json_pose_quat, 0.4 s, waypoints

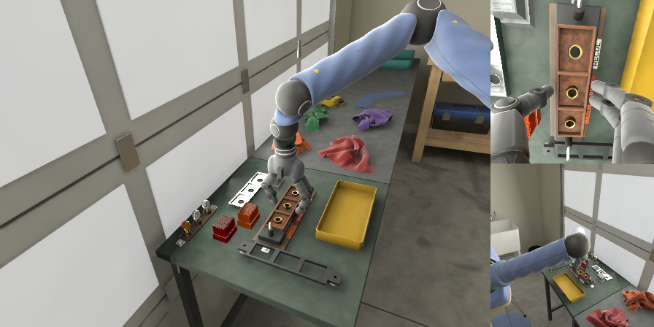R 746 -159 854, -1 -1 -100, -99 -11 1, 66, tips 0 -45 176, 15 43 178, -15 44 178. Base. Camera 373 521 1465, 52 -68 -51, -82 -57 -9
{"arm": {"position": [0.746, -0.159, 0.854], "rotation": [0.008, 0.746, -0.666, 0.002], "gripper": 0.066, "thumb": [0.000, -0.045, 0.176], "index": [0.015, 0.043, 0.178], "middle": [-0.015, 0.044, 0.178]}, "base": [0.000, 0.000, 0.000]}

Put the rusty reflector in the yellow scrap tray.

{"arm": {"position": [0.745, -0.159, 0.852], "rotation": [0.005, 0.746, -0.666, -0.002], "gripper": 0.051, "thumb": [0.000, -0.038, 0.176], "index": [0.015, 0.035, 0.178], "middle": [-0.015, 0.035, 0.178]}}
